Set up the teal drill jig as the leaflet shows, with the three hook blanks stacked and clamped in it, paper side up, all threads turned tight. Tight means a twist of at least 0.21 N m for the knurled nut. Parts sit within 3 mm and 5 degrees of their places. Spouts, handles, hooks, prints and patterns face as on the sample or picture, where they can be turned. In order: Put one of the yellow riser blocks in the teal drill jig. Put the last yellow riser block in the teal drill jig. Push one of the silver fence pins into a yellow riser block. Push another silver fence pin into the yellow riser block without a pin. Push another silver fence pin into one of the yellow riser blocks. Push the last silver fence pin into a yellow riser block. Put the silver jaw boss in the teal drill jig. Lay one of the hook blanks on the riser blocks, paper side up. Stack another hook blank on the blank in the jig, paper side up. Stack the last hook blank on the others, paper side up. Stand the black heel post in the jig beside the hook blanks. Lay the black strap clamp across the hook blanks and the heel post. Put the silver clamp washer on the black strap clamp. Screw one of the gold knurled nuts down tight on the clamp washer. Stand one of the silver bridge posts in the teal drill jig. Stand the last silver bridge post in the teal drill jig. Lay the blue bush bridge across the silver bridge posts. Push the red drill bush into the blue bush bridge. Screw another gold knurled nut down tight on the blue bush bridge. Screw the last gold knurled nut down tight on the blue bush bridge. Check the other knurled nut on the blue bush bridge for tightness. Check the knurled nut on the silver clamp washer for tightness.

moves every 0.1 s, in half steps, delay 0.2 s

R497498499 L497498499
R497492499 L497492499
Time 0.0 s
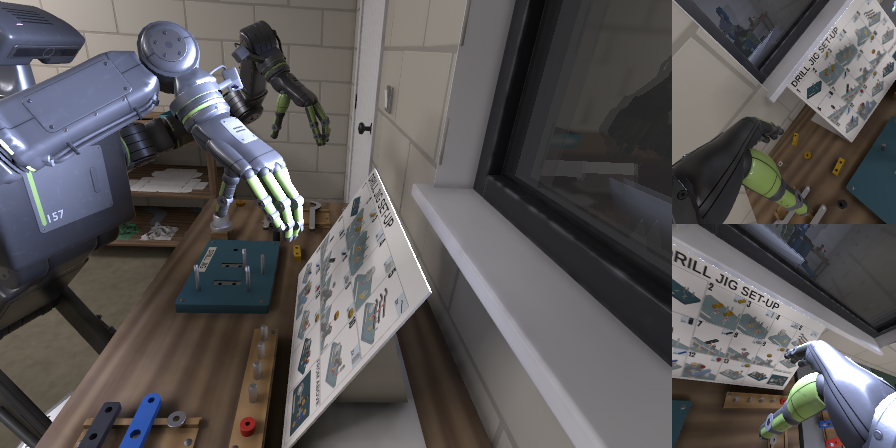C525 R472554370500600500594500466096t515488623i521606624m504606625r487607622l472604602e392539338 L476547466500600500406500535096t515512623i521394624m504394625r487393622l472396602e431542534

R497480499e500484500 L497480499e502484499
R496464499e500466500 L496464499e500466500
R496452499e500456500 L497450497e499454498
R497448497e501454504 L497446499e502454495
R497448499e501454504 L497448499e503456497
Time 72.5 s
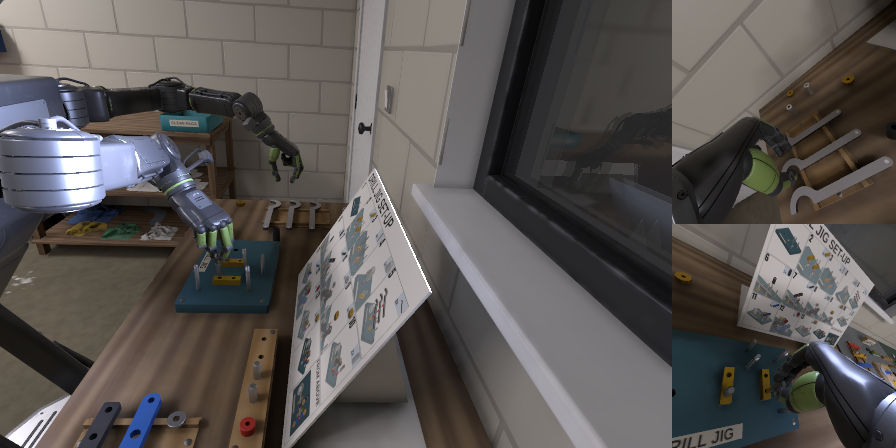C525 R441597417505600499589495454003t515538624i524555625m506556626r490543556l478541551e418536354 L464589517500600500400500495026t515474624i524433626m506432626r490460566l479461560e370540551

R499504498
R497504499
R497504499
hold
hold
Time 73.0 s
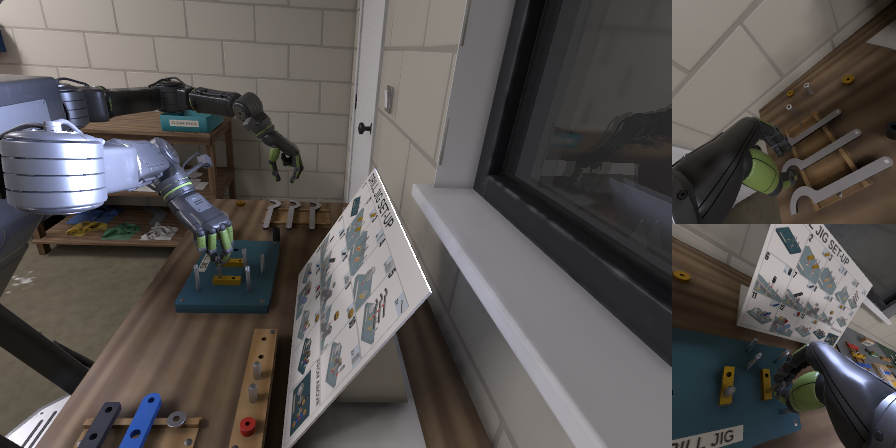C525 R442599416507600498589493454003t515538624i524555625m506556626r490543556l478541551e418537354 L464589517500600500400500495026t515474624i524433626m506432626r490460566l479461560e370540551

hold
R497504499
R497510499m500492496
R497514499
R499514498
R499510496
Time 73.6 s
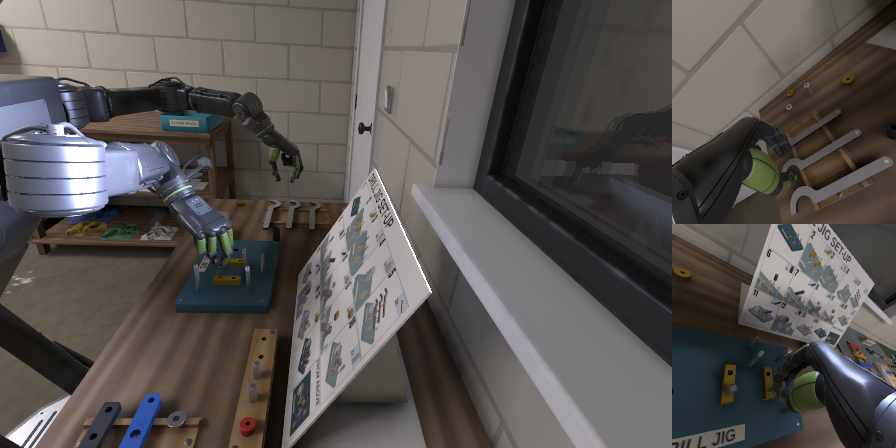C525 R441601417507600498589493454003t515538624i524555625m507556625r490543556l478541551e419538355 L464589517500600500400500495026t515474624i524433626m506432626r490460566l479461560e370540551

R497506497
hold
hold
hold
R499500498t499505498i500498499m499496498
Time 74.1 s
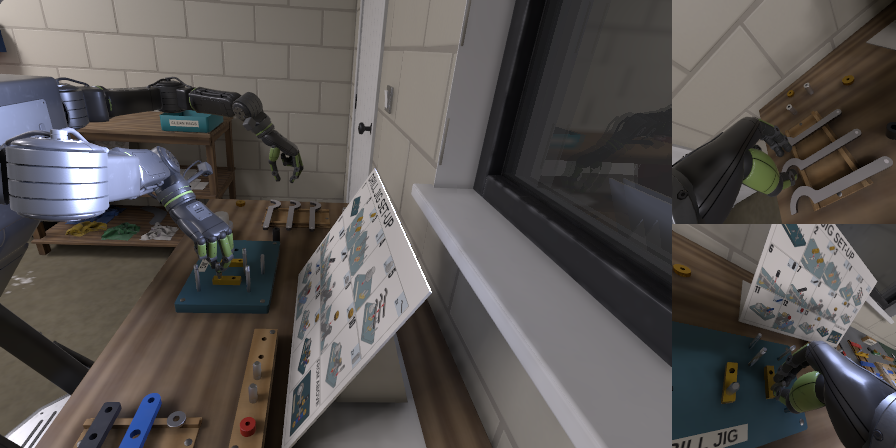C525 R442603417507600498589493454003t515537624i524554625m507556625r490543556l478541551e419539355 L464588517500600500400500495026t515474624i524433626m506432626r490460566l479461560e370540551

R497498499t500501500i500500501m500499500
Rt500498500i500503500m500502500
R497496497t500496500i500504500m501504500
R499490496t500495500i500507500m500506500r500499502l500499501
R499482498i500506500m500505500r501497503l500499504
R499474498r500499505l500499503
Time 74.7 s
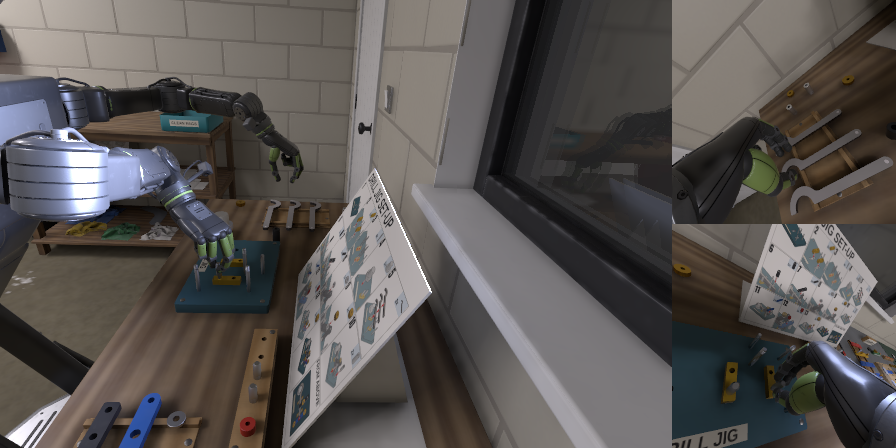C525 R441603416507600498589493454010t515534624i524558625m507559625r490543556l478541551e419539355 L464589517500600500400500495026t515474624i524433626m506432626r490460566l479461560e371540551

R502472495501500502500i500501500m500501500r500499503l501499505
R514480491503500508500m500499500r500500502l501499504
R523492486504500511500r500500502l501499504
R519502487503500508500r500500502l500500502
R508510493r500500502
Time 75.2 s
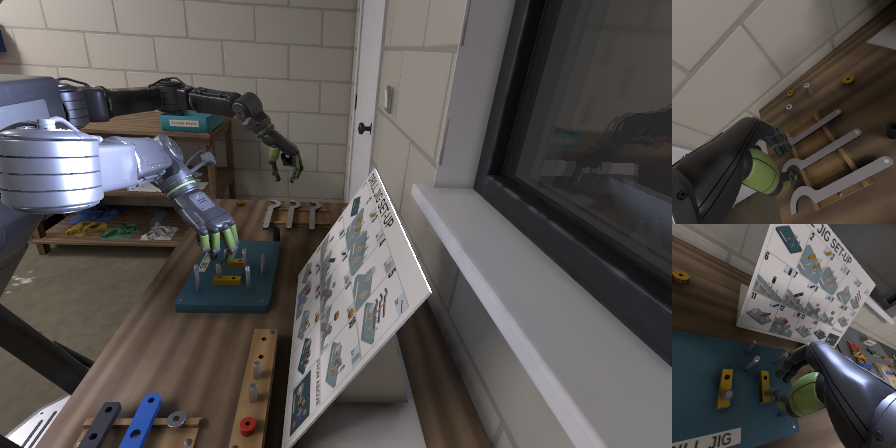C525 R444598416503600499589497454017t515531624i524563625m507563625r490541561l479539558e418536353 L464588517500600500400500495026t515474624i524433626m506432626r490460566l479461560e370540551

R499512498r500500502l500500501
R496512499500500500500r500500502
R494516500r500500502
R495520498
R496522495
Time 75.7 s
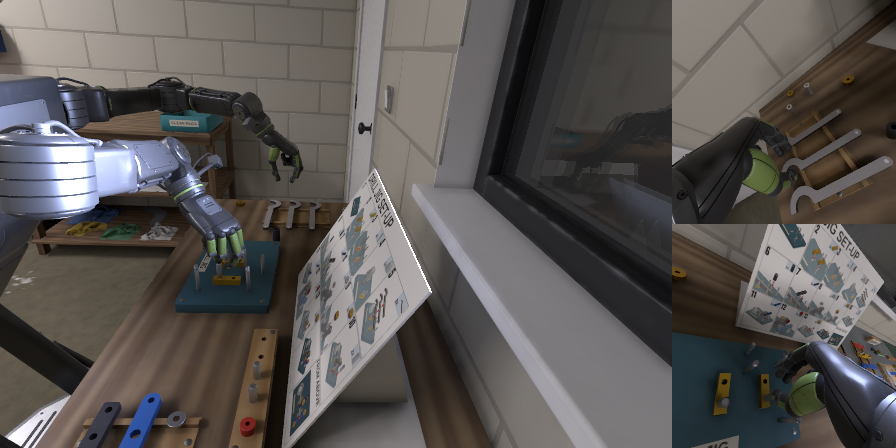C525 R445600415501600501589500454016t516532624i524563625m507562625r490541565l478539560e418537351 L464588517500600500400500495026t515474624i524433626m506432626r490460566l479461560e370540551

R496520495t499498501
hold
hold
Rt499496502
hold
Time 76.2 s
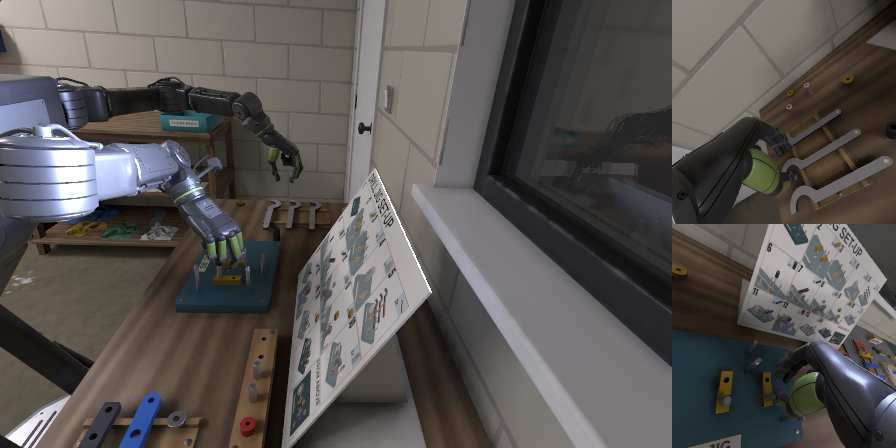C525 R445601415501600501589500454014t515533624i524563625m507562625r490541566l478539560e418538351 L464588517500600500400500495026t515474624i524433626m506432626r490460566l479461560e371540551

Rt500495502
R496518495
Rt500495501
R496520495t500494501
R494522496
hold
Rt501494501
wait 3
R494512496t501491502i500502500m500503500
R496500493t501490502
R499482484t501490502i500502500
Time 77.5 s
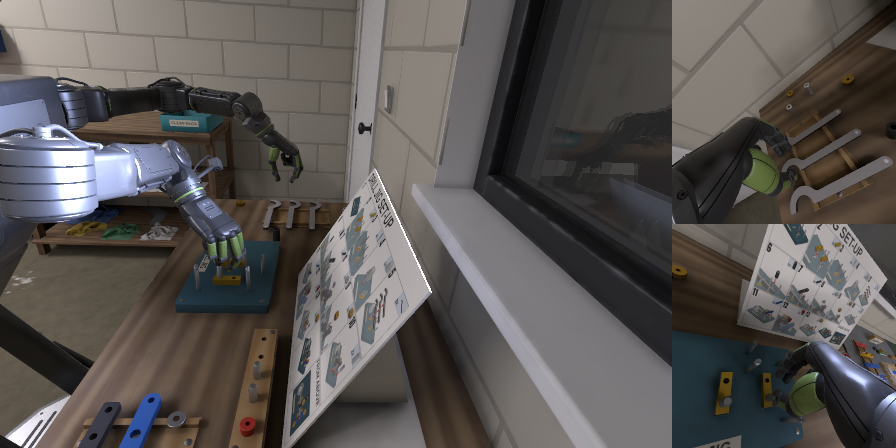C525 R445601415500600501589500454016t515532624i524563625m507562625r490541566l478539560e418538351 L464588517500600500400500495026t515474624i524433626m506432626r490460566l479461560e371541551

R500466468t500493501
R508460438t500503500
R516466410t499505499
R526474396t499505499
R534478395
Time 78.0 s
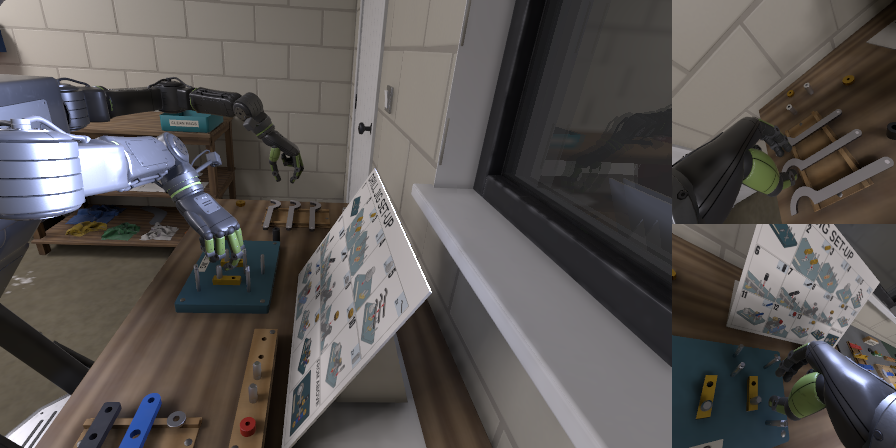C525 R447595406500600500589500454026t516524625i524565625m507565625r490541566l478539560e413533339 L464589517500600500400500495026t515474624i524433626m506432626r490460566l479461560e370540551

R540484400
R547486404
R555492407t500501500
R560498408
R558508410
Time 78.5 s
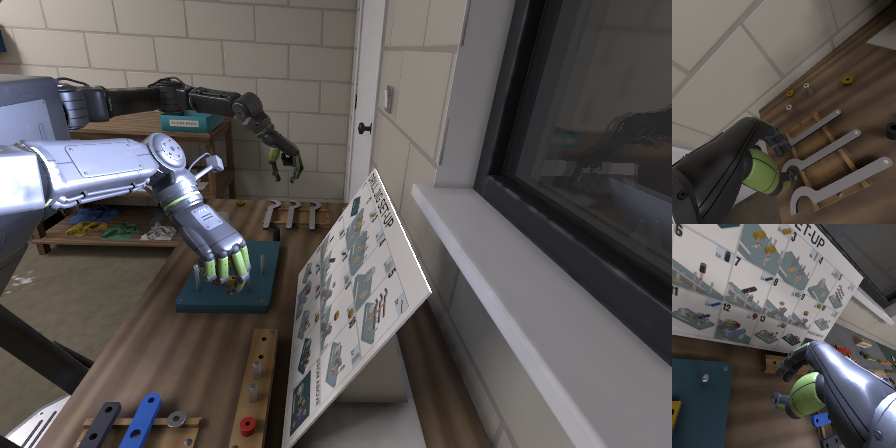C525 R458590379500600500589500454022t515528625i524565625m507565625r490541566l478539560e401532320 L464588517500600500400500495026t515474624i524433626m506432626r490460566l479461560e370540551

R555518414
R543524426
R528526446
R513520470
R502512489
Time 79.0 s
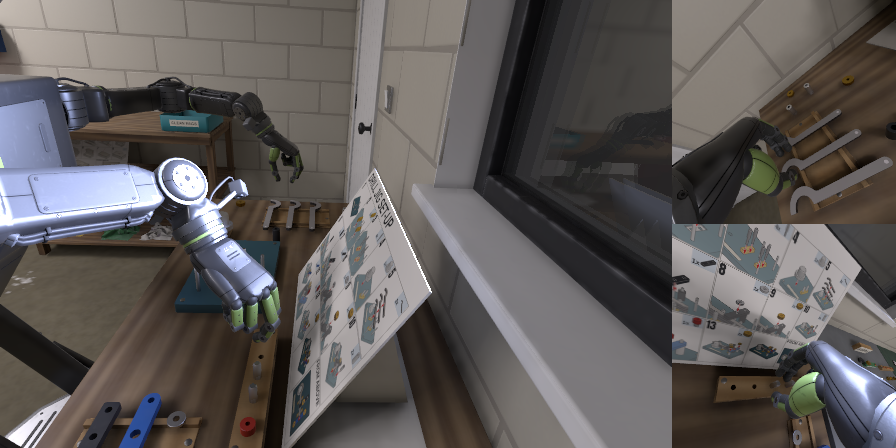C525 R471594358500600500589500454022t515529625i524565625m507565625r490541566l478539560e396535314 L464588517500600500400500495026t515474624i524433626m506432626r490460566l479461560e370540551

R497506499
R498502501
R498498501
hold
hold
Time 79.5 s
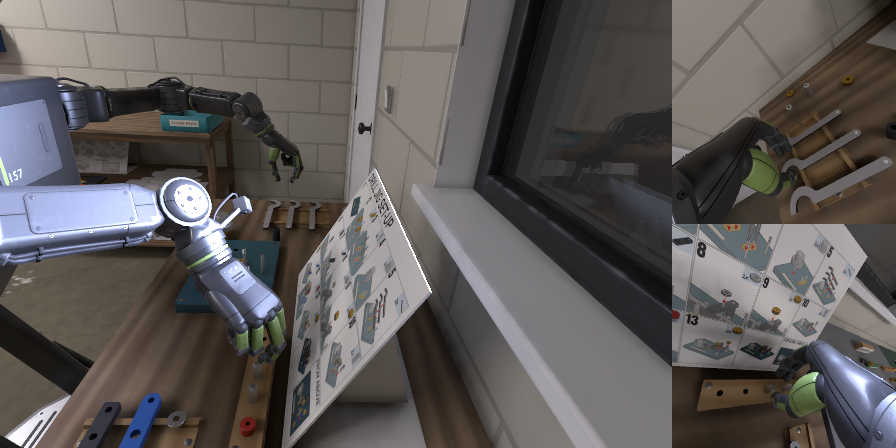C525 R473597354500600500589500454022t515529625i524565625m507565625r490541566l478539560e395537313 L464588517500600500400500495026t515474624i524433626m506432626r490460566l479461560e370540551

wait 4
R497502499
R497508499
R497520499
R498528501
R498528501
R497524499
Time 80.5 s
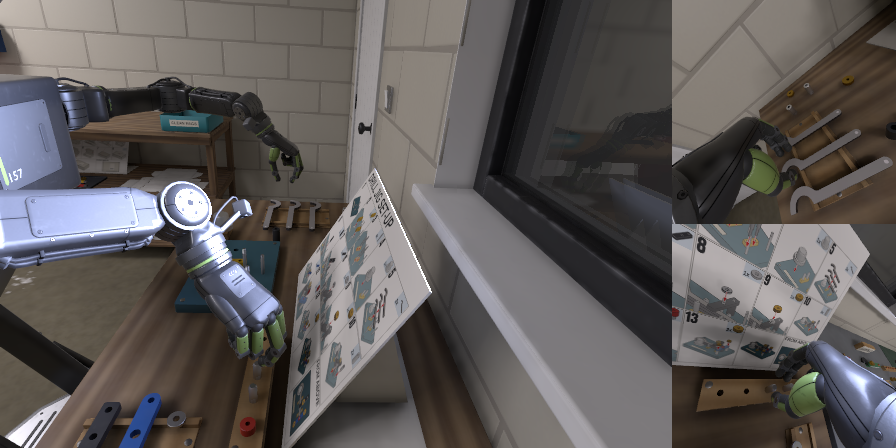C525 R473600354500600500589500454022t515529625i524565625m507565625r490541566l478539560e396538313 L464588517500600500400500495026t515474624i524433626m506432626r490460566l479461560e370540551

R496514499
R496506501
R498502501
hold
hold
